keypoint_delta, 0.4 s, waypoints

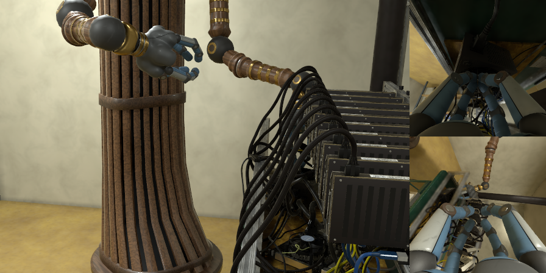R -35 159 1377, 65 31 69, 66 -67 -32, 29, tips 0 -25 179, 24 0 178, 0 24 179, -24 0 179. L 326 506 1623, -7 87 -49, 79 35 51, 5, tips 0 12 178, 12 -1 179, 0 -12 178, -12 1 178. Camera 1392, 1 25 97, 100 -2 0

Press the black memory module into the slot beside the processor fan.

R500500500497503501503497498t500500500i500500500m500500501r500500500 L499488505497499497504502501t500486492i478501486m499521487r520498488
